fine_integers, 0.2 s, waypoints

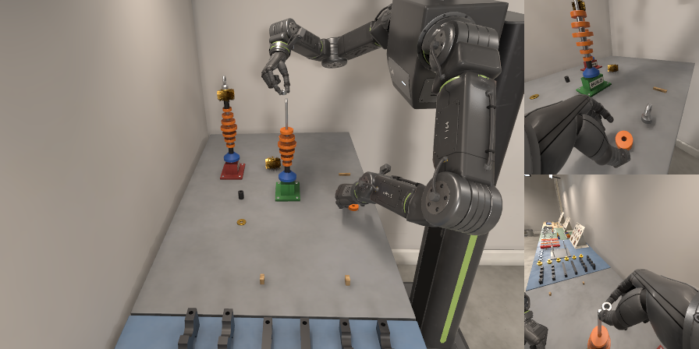R 423 -84 342, -36 45 -82, 77 64 0, 4, tips 14 27 105, 13 51 106, 5 37 55, -9 35 49, -18 34 45. L 223 36 37, -29 -50 -82, -86 50 0, 32, tips 13 -8 105, 13 -69 106, 5 -36 62, -9 -34 55, -18 -33 50. Base. Camera 412 975 663, 7 -87 -49, -100 -5 -4
42297,-8364,34207,-10946,-23207,-3509,433,1426,2684,10488,1298,5067,10552,547,3687,5539,-857,3517,4931,-1786,3381,4482,22282,3630,3697,12847,-22409,4087,3183,1289,-806,10476,1293,-6852,10554,514,-3647,6195,-871,-3403,5527,-1773,-3307,5011,0,0,0

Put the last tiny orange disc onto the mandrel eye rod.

41565,-7370,33586,-10935,-23202,-3510,0,1505,3284,10349,1405,4433,10444,543,3704,5498,-867,3518,4876,-1747,3381,4495,21650,2684,1691,12861,-22420,4080,2836,1282,-942,10477,1292,-6723,10553,515,-3641,6124,-878,-3379,5520,-1784,-3309,4990,5,13,-2
